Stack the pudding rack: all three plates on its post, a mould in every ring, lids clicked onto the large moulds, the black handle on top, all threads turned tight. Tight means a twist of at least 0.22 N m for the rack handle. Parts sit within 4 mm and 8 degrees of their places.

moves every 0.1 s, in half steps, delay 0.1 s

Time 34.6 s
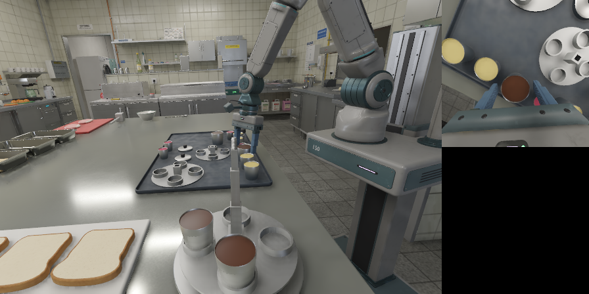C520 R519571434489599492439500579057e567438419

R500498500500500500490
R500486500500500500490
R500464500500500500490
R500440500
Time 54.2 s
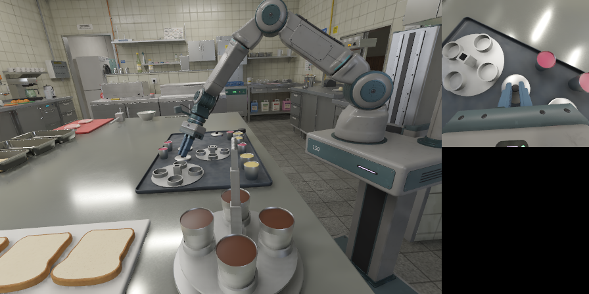C520 R459576443458585468441501581014e543461447

R509430471501496502500
R512430448501490502500
R517446417500482500500
R522464399499476498500
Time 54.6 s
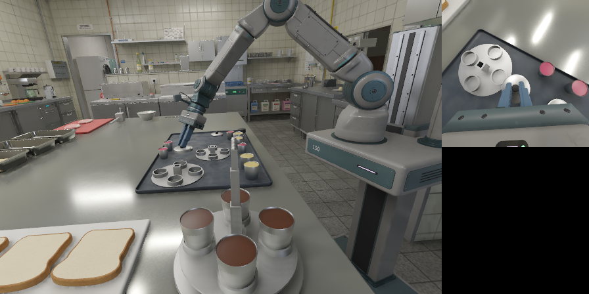C520 R461562435459585467438500578014e549452440

R525476389500474500500
R525480387500476500500
R524480385500476500500
R525482387500474500500e510488451
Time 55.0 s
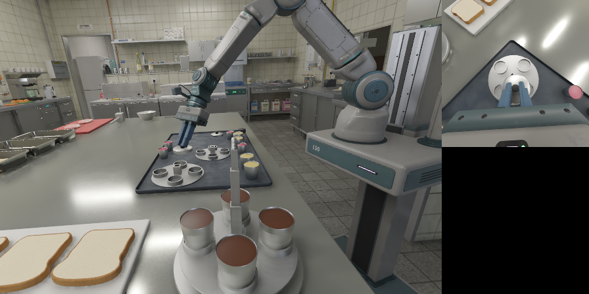C520 R465557415465585461426500567014e552449434

R525482387500474500500e510490451
R525480387500476500500
R524480388500476500500
R525480389499476498500
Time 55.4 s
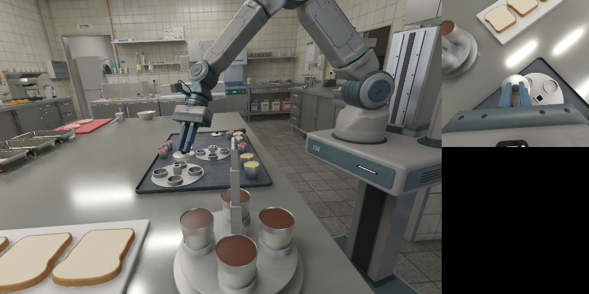C520 R471554391472585455415500553014e554447424

R526480388499476498500
R525480387500476500500
R526480388498474501500
R526480388498474501500
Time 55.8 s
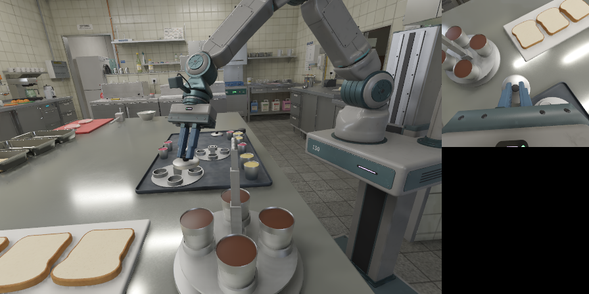C520 R476549365482585451406501535014e555447413

R526480388500476500500
R526482388500476500500e501514446
R525484389500474500500
R524488395500474500500
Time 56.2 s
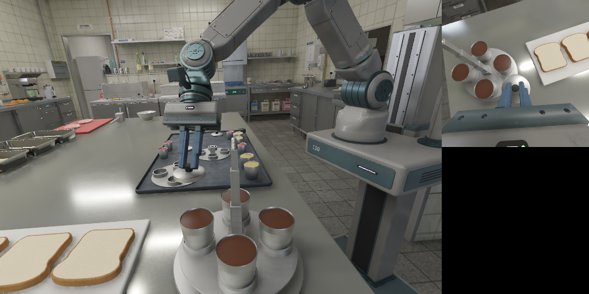C520 R482545341492585448401501517014e555450403

R519504416498482501500
R516520440498488501500
R508518470
hold
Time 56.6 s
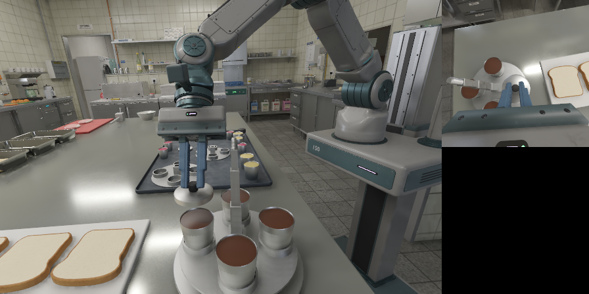C520 R485547325498585447400500504014e552455396

R500500500
hold
R500500500
hold
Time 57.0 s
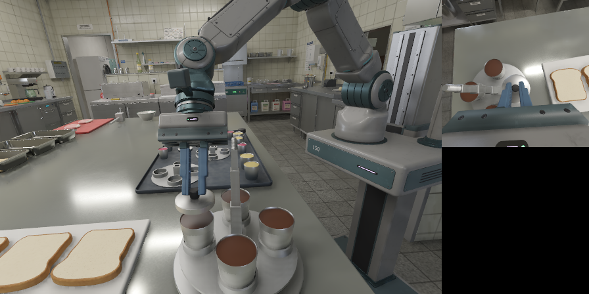C520 R485547325498585447400500505014e552455396

R498508501500500497500
R497524502500500490500
R495534503499500488500
R495530503499500491500
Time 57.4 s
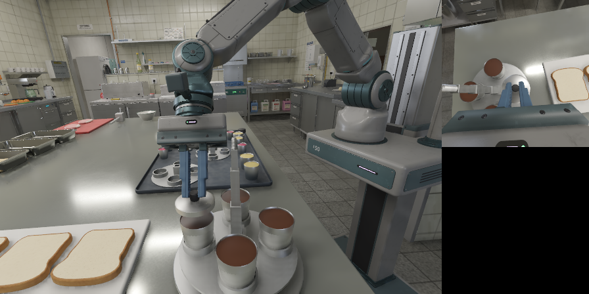C520 R485550325502585447400505505014e549458396

R501520502498500494500
R504512499
R504508499501500504500
R504508499502500513500
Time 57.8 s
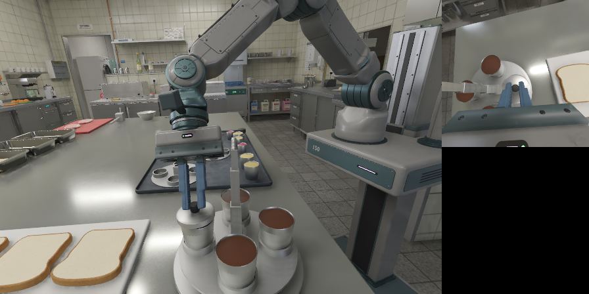C520 R485554325504584446400508505014e548460396

R503512500502500513500
R498520501
R496526501501500502500
R498528501
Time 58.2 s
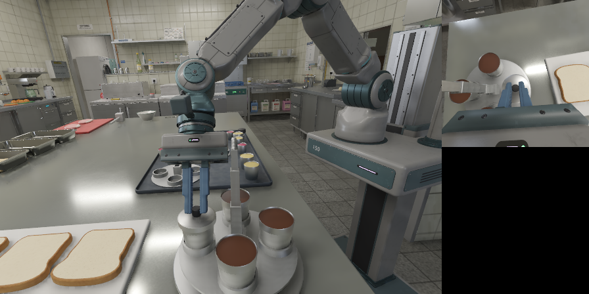C520 R485557325498585447400501505014e548459396

R498528501
R498528501
R498526501503500500500
hold
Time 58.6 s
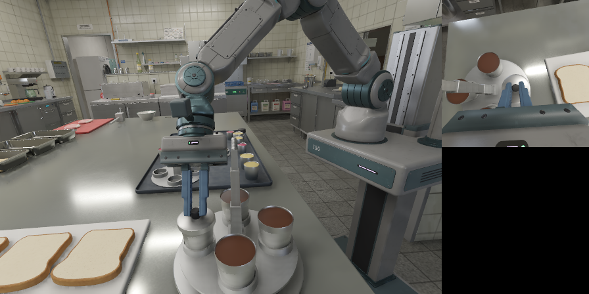C520 R485557325498584446400501505014e548460396

hold
R500508500
R502492499
R503482500
R501476502
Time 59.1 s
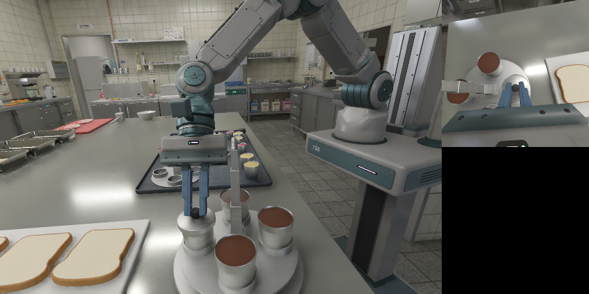C520 R485556325498585447400501505014e549458396

R500482500
hold
hold
hold
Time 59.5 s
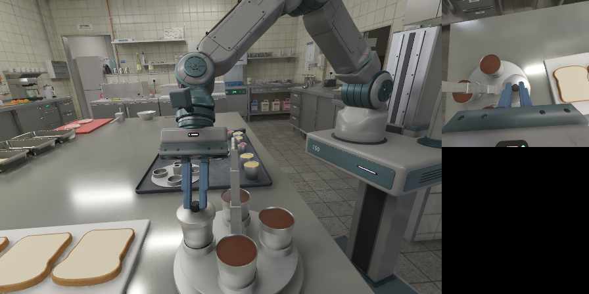C520 R485554325498585447400500504014e550457396

R500506503
R501514502
R500516500
R500512500
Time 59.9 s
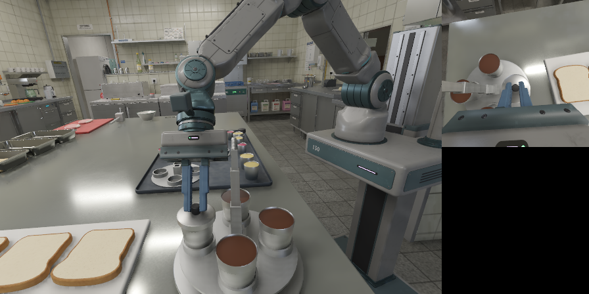C520 R485556325498585447400500505014e549458396

hold
hold
hold
R500500500500500500512
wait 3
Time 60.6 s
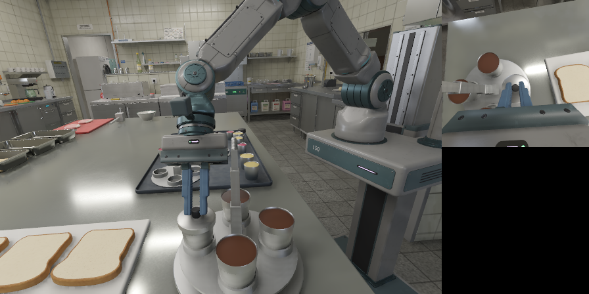C520 R485557325498585447400501505014e548459396

hold
hold
R500496503
R498480511
R495464528500504500500
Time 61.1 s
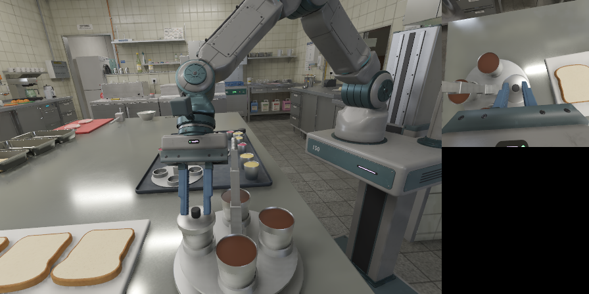C520 R485556325498585447400501505026e549458397

R488466560502518496500e523468518
R481482587504536492500
R477500602506542491500
R477510609508542490500
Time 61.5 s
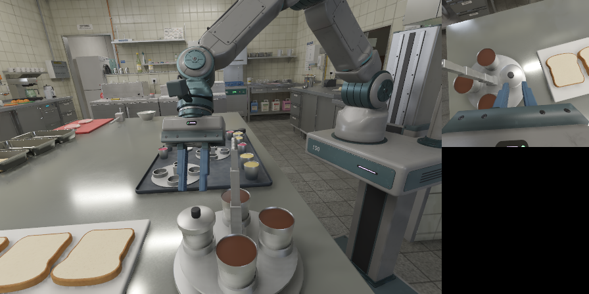C520 R482551339492586450402504522026e554451402

R476512612508540490500
R476512612506540491500
R478512611506540491500
R478512611506540491500
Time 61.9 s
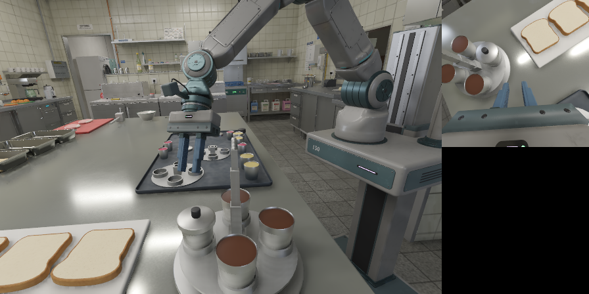C520 R478553359485589456412508546026e555449407

R478512611506538491500
R478512611508538490500
R476512612509540491500e496502505
R478512611507540493500e493506505
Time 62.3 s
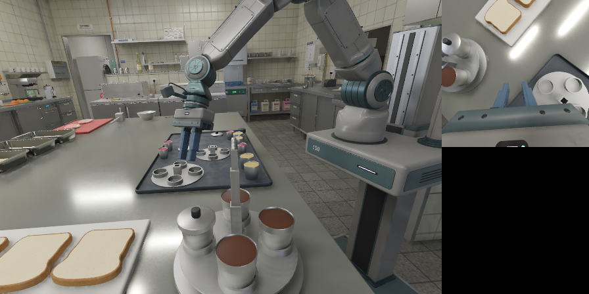C520 R473555386480592467432511572026e555448411

R480514610506540491500
R479512613506540491500
R479512613506540491500
R481512611506540491500
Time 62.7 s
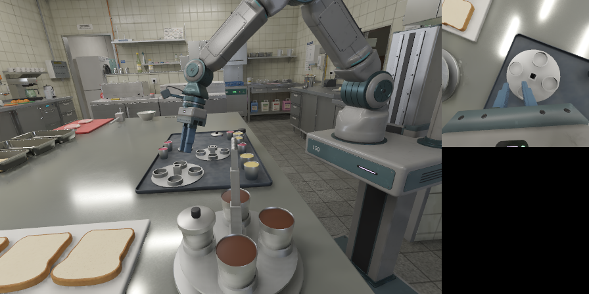C520 R469558406477594476453511588026e553449413

R479512613507540493500
R478512611507538493500
R481512611508538490500
R481512611508540490500
